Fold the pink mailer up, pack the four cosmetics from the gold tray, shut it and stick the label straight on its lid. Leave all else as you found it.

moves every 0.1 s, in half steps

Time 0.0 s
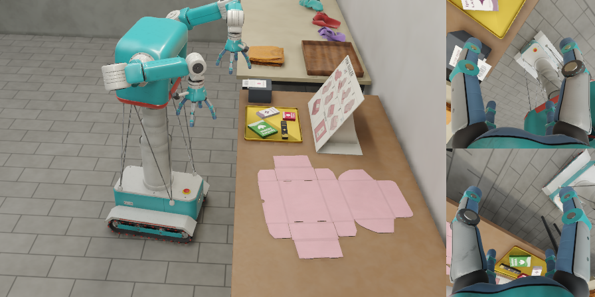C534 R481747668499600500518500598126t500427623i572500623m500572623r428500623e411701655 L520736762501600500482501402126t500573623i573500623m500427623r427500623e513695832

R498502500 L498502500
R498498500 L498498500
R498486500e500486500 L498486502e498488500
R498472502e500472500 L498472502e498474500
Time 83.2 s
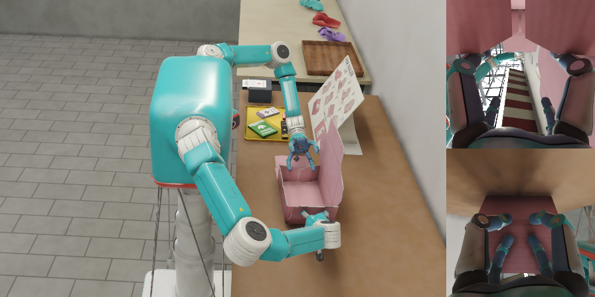C534 R580774548498555583428441537037t500475623i525500623m500525623r475500623e523719469 L581763619502509400571570508106t500560623i560500623m500441623r440500623e561703715

R499478548
R499484550
R499490550496500500500
R499494550492500500500
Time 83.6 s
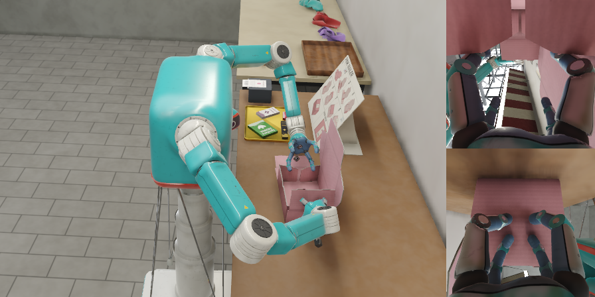C534 R580769558498556583428441538037t500475623i525500623m500525623r476500623e528718471 L581763619502509400571570508106t500560623i561500624m500441623r440500623e561703715

R498498544482498501500 Li520500492
R498502534472500500500
R501506526464500498500r499500500
R501510520460500500500
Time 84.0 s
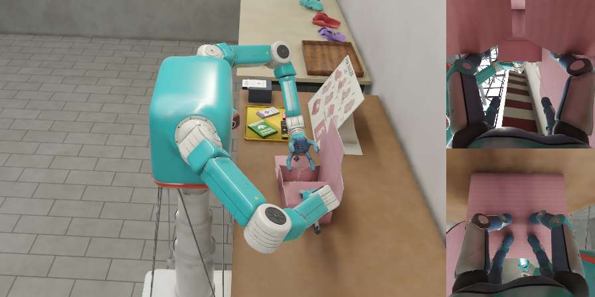C534 R580769566498570571428450548037t500475623i525500623m500525623r476500623e537711475 L581763619502509400571570508106t500560623i561500624m500441623r440500623e561703715

R499516516460500500500 Lt500508499
R499520512464500500500r498500500 Li519500492
R502526504474502501500m500500501r498500501
R500530498484502499500r498500501
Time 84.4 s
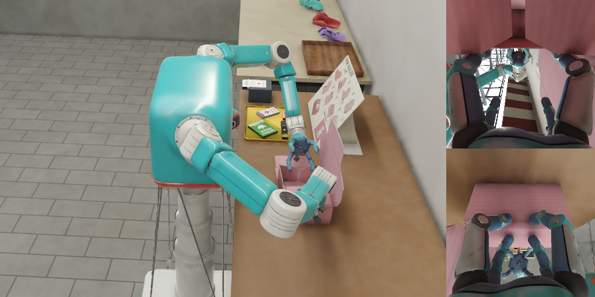C534 R580772568499586552428464559038t500475623i525500623m500526623r475500623e545706481 L581763620502509400571570508107t500561624i559500624m500441623r440500623e561703715

R500530496490500499500
R500528498492498502500m500498500 Lt500506498
R500528500490500501500m500497500r501500500
R500524502486500501500e517496517
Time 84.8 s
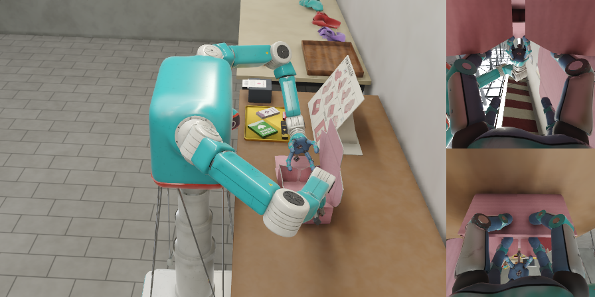C534 R580777568499589546428468561039t500475623i525500623m500527624r474500624e547707483 L581763619502509400571570508106t500560624i559500624m500441623r440500623e561703715

R498522502478500501500
R500520502472502496500
R506524502471504478500m500496499r502500499 Lt500507497i521500491
R514524501470508458500
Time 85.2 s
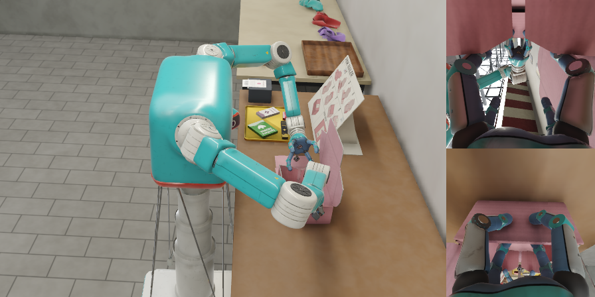C534 R580780569506595530427484566039t500475623i525500623m500527624r474500623e553705489 L581763620502509400571570508106t500560624i559500623m500441623r440500623e561703715

R516520501471510448500m500495499 Li522500491
R518520503473510446500r501500500
R520520503473510444500m500494498
R520518503473510446500r500500501 Li524500492
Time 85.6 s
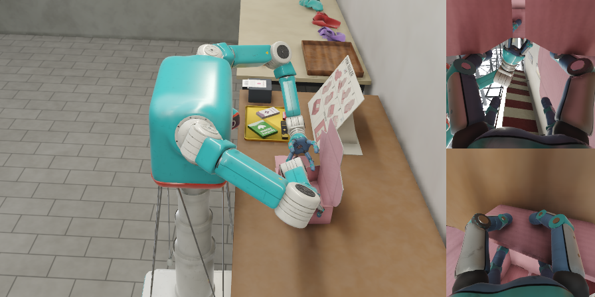C534 R585783569544589509433526570038t500475623i525500623m500526624r476500623e556712496 L581763619502509400571570508105t500559623i558500623m500441623r440500623e561703715

R512512501482506467500r499500500
R504508498i499500500m500495499 Lt500509498
Li523500491
Li523500491
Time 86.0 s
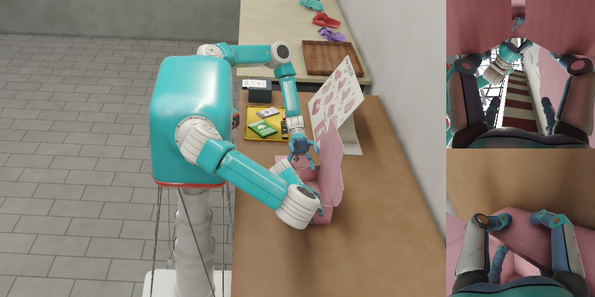C534 R586784570557582502440540569038t500474623i526500623m500525623r475500623e557717500 L581763619502509400571570508106t500560623i560500624m500441623r440500623e561703715

Rt500501500
Rt500500501i499500500m500497499r504500500
R504508494i500500501m500499500 Lt500508499
Ri501500500r504500500
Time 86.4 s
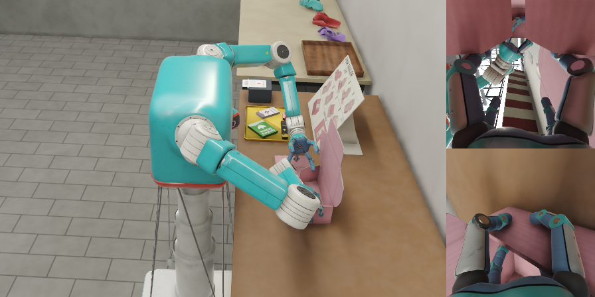C534 R586784570557582502440540569038t500474624i526500623m500526623r477500623e557717500 L581763619502509400571570508106t500560623i560500624m500441623r440500623e561703715

R504510492t500500499i500500499m500499500r505500500
Ri500500499m500499500
R502510492m500499500r505500500
R503512490m500499500r505500500 Lt500507498
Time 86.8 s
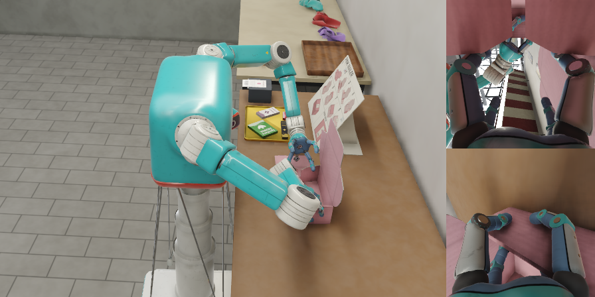C534 R587784570557582503440540569039t500474623i526500623m500527623r481500623e557717500 L581763619502509400571570508107t500561624i560500624m500441623r440500623e561703715

R501512490t500506498i492500497m500491497r508500496
R501512490t500519492i474500488m500473487r525500485
R501512488t500529483i462500474m500459472r537500469
Rt500530480i461500470m500455466r541500463 Lt500506498
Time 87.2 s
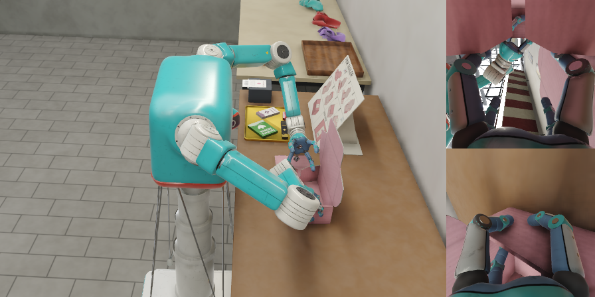C534 R587784570558582503440540569033t500479622i522500621m500525623r483500623e557717499 L581763620502509400571570508107t500561624i560500624m500441623r440500623e561703715

Rt500528481i462500471m500457467 Li522500491
R498510496t500520486i470500476m500476481r530500473
Lt500507497
hold
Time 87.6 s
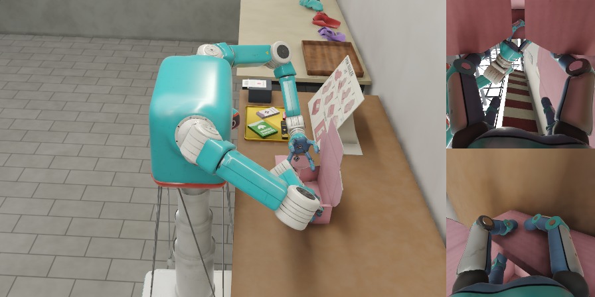C534 R587784569558582502440541568011t500485619i516500619m500510616r491500618e557717499 L581763620502509400571570508106t500560623i561500623m500441623r440500623e561703715

Rm500475480
Li520500492
Rt500518488i471500479m500477483r528500476 Lt500508498
R500510496t500513492i478500486m500484490r522500483
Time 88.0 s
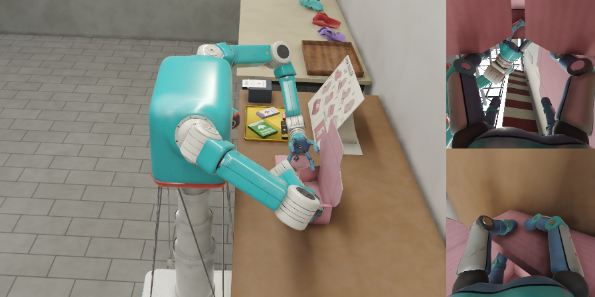C534 R587784569558582502439541568012t500485619i516500619m500510616r491500619e557717499 L581763619502509400571570508105t500559623i561500623m500441623r440500623e561703715

R504512498t500509495i482500490m500488494r517500488
R504514498t500507497i486500493m500492496r514500491
R504516498t500505498i489500495m500495498r511500493 Li519500492
R504520498t500504498i490500496m500496499r510500495e500504504
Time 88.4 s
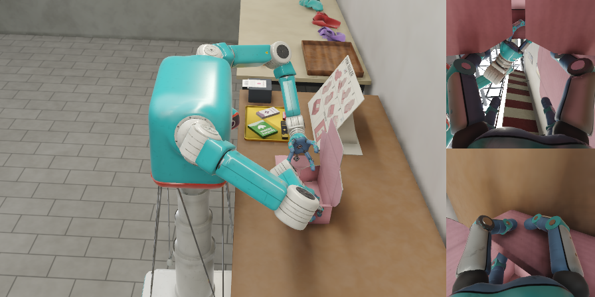C534 R587784569558582502440541568013t500484620i516500619m500510617r491500619e557717499 L581763619502509400571570508106t500560623i560500623m500441623r440500623e561703715

R504524498t500503498i492500496m500498499r508500495e500506504 Lt500508499
R504526498t500502499i493500497m500499500r507500496e498510502
R504528498i494500498e498512502
R504528498t500502500i495500499m500500501r506500497
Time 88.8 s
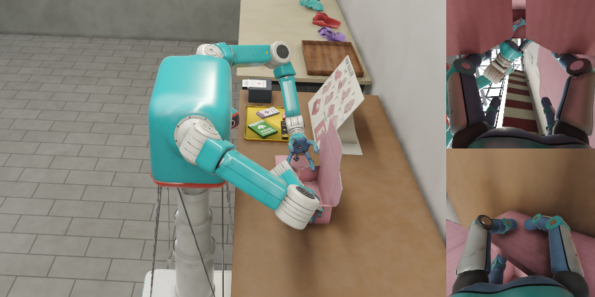C534 R587785569558581502440541569014t500483619i516500619m500511617r490500619e557717500 L581763619502509400571570508107t500561623i559500623m500441623r440500623e561703715

Lt500506498
Rt500501500
Rr506500498 Lt500505498i521500492
Ri496500499
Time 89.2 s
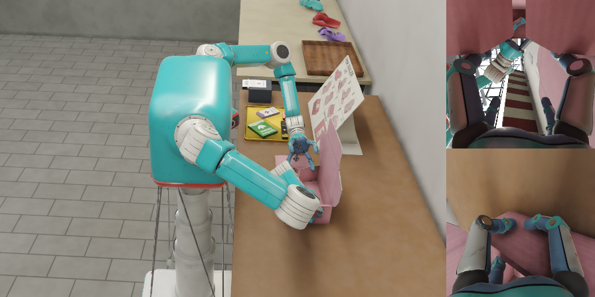C534 R587785569557582502440541569015t500483620i516500619m500511618r490500619e557717500 L581763619502509400571570508106t500560623i559500623m500441623r440500623e561703715

R504524498
R504526498m500501500
R504528498 Li522500492
R504530498
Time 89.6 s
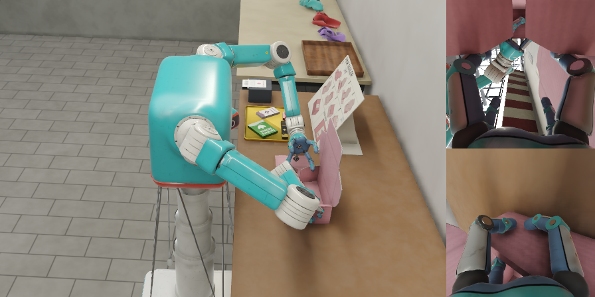C534 R587786569557582502439540568015t500483620i516500619m500512618r490500619e557717500 L581763620502509400571570508106t500560623i559500623m500441623r440500623e561703715

hold
R502530498500502498500
hold
hold
